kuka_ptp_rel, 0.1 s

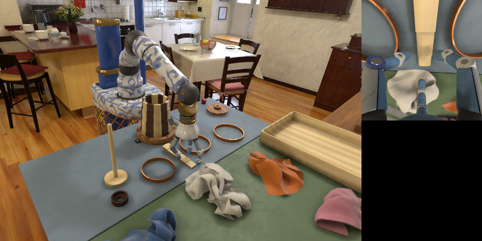R joints 25 54 28 69 -26 59 -59, 648 -95 44, 5 0 -100, 44 90 2, 65, tips 0 -32 146, 28 16 146, -50 29 147. Torso joints 482. Base. Camera 1162 -596 598, -65 58 -49, 65 76 4

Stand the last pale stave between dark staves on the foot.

PTP_REL {A1 -0.28, A2 0.35, A3 -0.14, A4 -0.01, A5 -0.10, A6 -0.34, A7 0.25}
GRIP(65.1)
